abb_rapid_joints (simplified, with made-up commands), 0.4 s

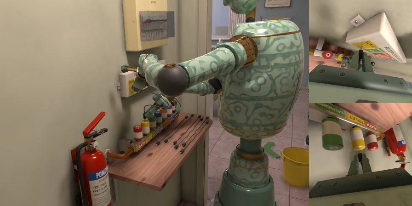R joints 40 0 -65 91 27 -67 48, 469 164 174, 58 57 -59, -70 71 1, 12. L joints 71 70 -73 124 80 -50 -94, 488 207 318, 59 -50 -63, -1 -79 62, 12. Torso joints 428. Base. Camera -127 1197 615, 45 -84 -31, -89 -46 -4
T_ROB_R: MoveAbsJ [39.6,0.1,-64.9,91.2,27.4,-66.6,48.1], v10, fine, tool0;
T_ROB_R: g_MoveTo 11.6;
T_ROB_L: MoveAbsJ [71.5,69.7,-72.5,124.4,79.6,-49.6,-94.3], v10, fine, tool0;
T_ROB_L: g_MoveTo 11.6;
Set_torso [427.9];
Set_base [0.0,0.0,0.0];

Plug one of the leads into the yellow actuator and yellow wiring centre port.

T_ROB_R: MoveAbsJ [39.2,-0.1,-65.5,88.7,26.7,-64.4,47.4], v40, fine, tool0;
T_ROB_R: g_MoveTo 0.0;
T_ROB_L: MoveAbsJ [72.1,67.2,-72.5,120.9,80.7,-50.2,-95.4], v40, fine, tool0;
T_ROB_L: g_MoveTo 0.0;
